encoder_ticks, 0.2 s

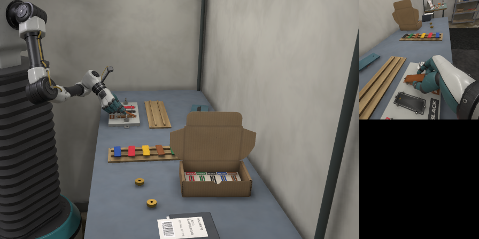R joints -29 27 113 -29 -103 167, 215 -512 46, 41 -58 -71, -80 -60 2, 12, tips 16 28 125, 16 66 125, 6 44 67, -10 41 60, -22 40 54. Torso joints 421. Base. Camera -1078 -1493 652, 82 43 -37, 48 -88 3
1724,2358,3338,1715,879,3948,12,16,28,125,16,66,125,6,44,67,-10,41,60,-22,40,54,421,0,0,2048

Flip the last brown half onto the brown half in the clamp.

1725,2340,3323,1698,896,3949,0,16,32,124,16,62,125,6,44,67,-10,41,60,-21,40,54,421,0,0,2048
